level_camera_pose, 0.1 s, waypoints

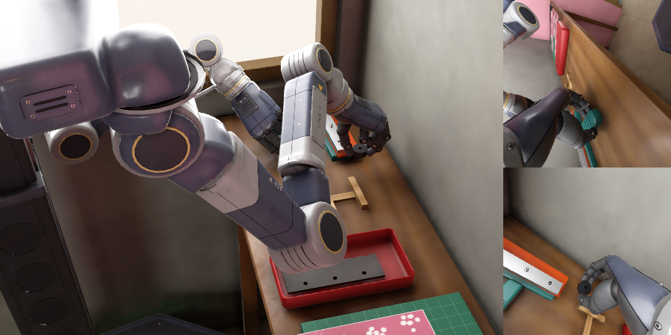R 180 778 938, 0 100 -1, 98 1 20, 22, tips 15 29 124, 24 66 125, 7 65 124, -10 41 57, -21 40 52. L 31 816 1020, 58 76 28, -31 -11 94, 26, tips 16 -25 124, 23 -67 125, 6 -66 125, -10 -43 56, -22 -42 51. Base. Camera 1638, -2 66 75, 100 3 0
R545694484500600499598501520022t500500500i500500500m500500500r500500500l500500500 L508704505558576528469489594026t500500500i500500500m500500500r500500500l500500500 B500500500

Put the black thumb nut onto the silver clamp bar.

R545693484500600500598500520007t502517495i499490497m500493498l501499500 L508704505558576528469489594012t501466487i499517494m499516494r500501500l501501500
